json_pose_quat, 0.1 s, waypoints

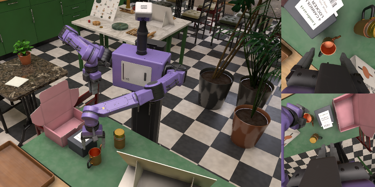R 446 -107 340, 0 0 -100, -37 -93 0, 16. L 603 -25 121, -1 0 -100, -50 87 0, 86. Base. Camera 1367 506 1089, -77 -29 -57, -38 92 4
{"right": {"position": [0.446, -0.107, 0.340], "rotation": [0.001, -0.982, 0.187, 0.000], "gripper": 0.016}, "left": {"position": [0.603, -0.025, 0.121], "rotation": [0.003, 0.259, -0.966, -0.001], "gripper": 0.086}, "base": [0.000, 0.000, 0.000]}

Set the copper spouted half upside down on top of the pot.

{"right": {"position": [0.446, -0.106, 0.340], "rotation": [0.001, -0.983, 0.184, 0.000], "gripper": 0.015}, "left": {"position": [0.603, -0.025, 0.116], "rotation": [0.003, 0.259, -0.966, 0.000]}}
